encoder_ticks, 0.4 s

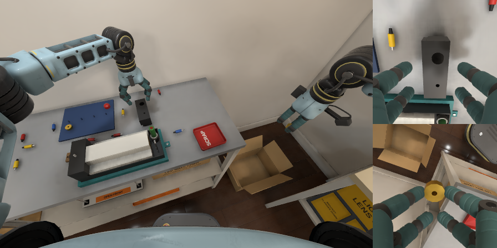R joints 112 82 -110 120 -87 83 88, 416 -328 952, 9 7 -99, -64 77 0, 21, tips 19 -19 131, 19 18 131, -19 11 129, -19 -10 129. L joints 92 31 -100 67 -82 84 -35, 574 198 907, -5 -1 -100, 34 -94 0, 55, tips 19 35 131, 19 -36 132, -19 -36 131, -19 36 131. Torso joints 671. Base. Head 0 55. Camera 126 -1 1360, 57 0 -82, 0 -100 0
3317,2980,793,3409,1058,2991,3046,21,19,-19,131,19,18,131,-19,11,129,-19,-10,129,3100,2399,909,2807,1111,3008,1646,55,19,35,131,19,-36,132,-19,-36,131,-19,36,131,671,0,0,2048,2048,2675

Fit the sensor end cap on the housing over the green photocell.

3317,2980,793,3408,1058,2991,3046,6,19,-14,129,19,11,129,-19,10,129,-19,-11,129,3088,2401,905,2812,1101,2989,1649,55,19,35,131,19,-35,131,-19,-36,131,-19,36,131,671,0,0,2048,2049,2674
